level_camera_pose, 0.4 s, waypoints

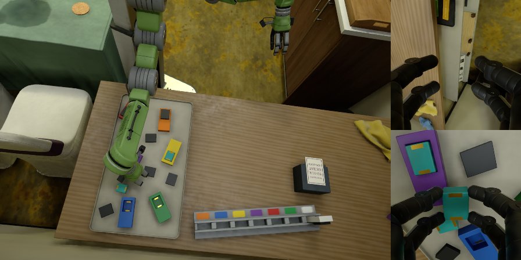R -152 912 173, 0 100 1, 87 1 -49, 27, tips 18 -22 146, 18 22 146, -18 22 146, -18 -21 146. L 458 791 735, 20 88 -43, 8 43 90, 42, tips 19 29 147, 18 -29 147, -18 -28 147, -18 29 147. Base. Camera 981, 9 92 37, 100 -10 0
R462728293500600501587501451027t500500500i500500500m500500500r500500500 L615698434520588457508543590042t500500500i500500500m500500500r500500500 B500500500

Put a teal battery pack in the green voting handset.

R479729276500600500598500522012t500507498i500488496m500488496r500512496 L614698434520588457508543590043
